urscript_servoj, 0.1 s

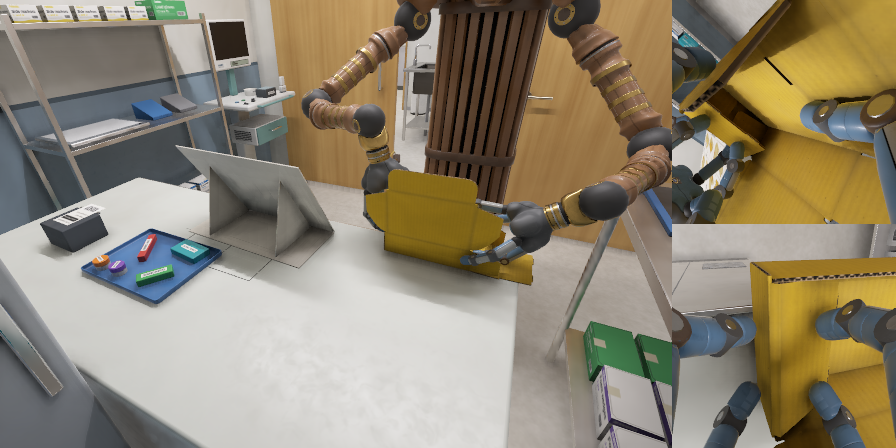R joints 46 57 -88 103 69 -84 9, 645 -89 63, -1 31 -95, 71 67 21, 66, tips 0 -43 179, 46 0 180, 1 43 179, -43 0 179. L joints 64 44 -88 92 94 -69 -70, 650 116 43, 3 -81 -58, -2 58 -81, 108, tips 0 31 178, 82 3 181, 0 -97 179, -79 -5 180. Torso joints 372. Base. Camera 1441 142 549, -76 -40 -52, -45 89 -4
servoj([0.8112, 0.9946, -1.5426, 1.7899, 1.1987, -1.4621, 0.1505]) # right
rq_move(168) # right
set_thumb([0.000, -0.043, 0.179]) # right
set_index([0.046, 0.000, 0.180]) # right
set_middle([0.001, 0.043, 0.179]) # right
set_ring([-0.043, 0.000, 0.179]) # right
servoj([1.1116, 0.7691, -1.5366, 1.6047, 1.6404, -1.2052, -1.2260]) # left
rq_move(114) # left
set_thumb([0.000, 0.031, 0.178]) # left
set_index([0.082, 0.003, 0.181]) # left
set_middle([0.000, -0.097, 0.179]) # left
set_ring([-0.079, -0.005, 0.180]) # left
set_torso([0.372])
set_base([0.000, 0.000, 0.0000])

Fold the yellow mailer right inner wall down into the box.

servoj([0.6641, 1.0819, -1.6127, 1.7449, 1.1087, -1.5654, 0.2950]) # right
rq_move(169) # right
set_index([0.043, -0.001, 0.179]) # right
set_middle([0.000, 0.043, 0.179]) # right
servoj([1.1124, 0.7432, -1.5250, 1.5684, 1.6787, -1.2110, -1.2891]) # left
rq_move(96) # left
set_thumb([0.000, 0.041, 0.179]) # left
set_index([0.075, 0.004, 0.182]) # left
set_ring([-0.073, -0.004, 0.178]) # left
set_base([0.000, 0.000, -0.0006])
